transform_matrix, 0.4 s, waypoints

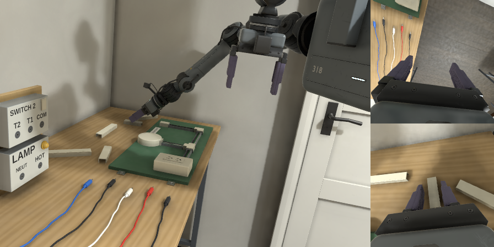R 423 -763 23, 67 -34 -66, -46 -89 0, 43. L 319 -21 334, 1 -3 -100, -91 42 -2, 94. Base. Camera 731 614 451, -36 -89 -29, -93 34 12
right matrix: 0.584 -0.456 0.672 0.423 -0.301 -0.890 -0.342 -0.763 0.754 -0.003 -0.657 0.023; gripper: 0.043
left matrix: -0.416 -0.909 0.010 0.319 -0.909 0.416 -0.029 -0.021 0.022 -0.021 -1.000 0.334; gripper: 0.094
base: 0.000 0.000 0.000

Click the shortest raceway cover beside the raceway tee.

right matrix: 0.580 -0.455 0.675 0.426 -0.296 -0.891 -0.345 -0.765 0.758 0.000 -0.652 0.010; gripper: 0.020
